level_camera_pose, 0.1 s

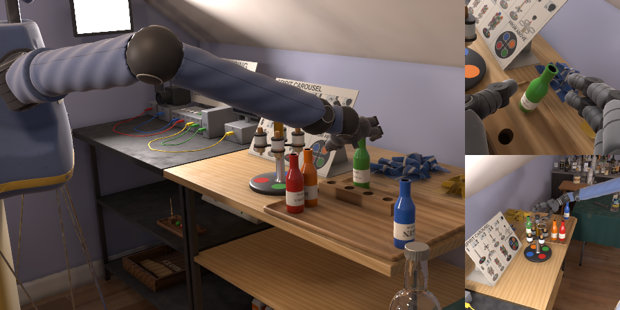R 322 483 1800, 26 41 88, 92 -37 -10, 71, tips 0 -48 177, 15 46 178, -15 46 178. Base. Camera 663, -2 27 96, 100 6 0
R581621700526541588592463490071t500500500i500500500m500500500 B500500500

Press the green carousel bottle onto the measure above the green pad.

R583629698516538591596475493072
